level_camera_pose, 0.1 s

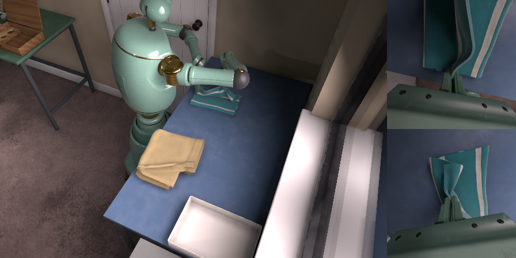R 183 1244 1341, -1 100 0, -35 0 -94, 5. L 24 1291 1368, -1 100 -1, -35 -1 -94, 4. Base. Camera 1338, 0 77 63, 100 0 0
R546811585499600500465500406005 L506823592499600499465499406004 B500500500

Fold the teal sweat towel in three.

R546811585499600500465500406006 L506823592499600499465499407000
